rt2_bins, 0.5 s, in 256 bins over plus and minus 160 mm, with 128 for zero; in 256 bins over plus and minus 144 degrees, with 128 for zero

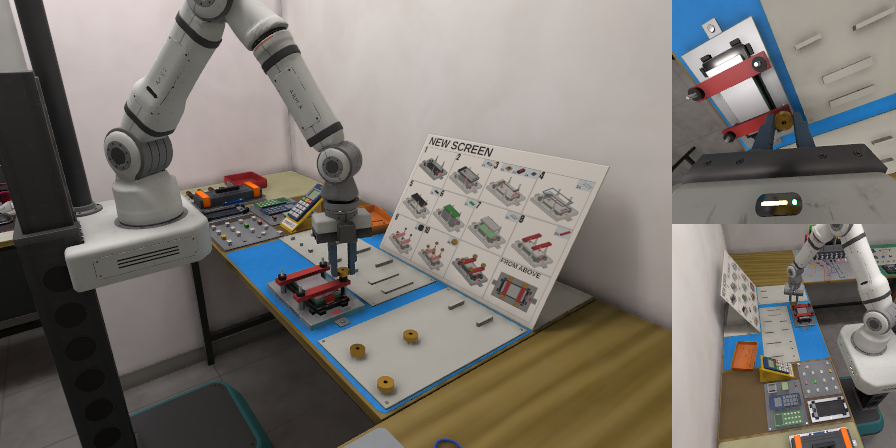R 343 -399 892, 0 0 -100, 95 -31 0, 25. Base. Camera -90 -1068 1305, 49 79 -37, 84 -54 -3

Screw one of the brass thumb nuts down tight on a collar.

0 128 128 128 128 128 75 219 128 128 128
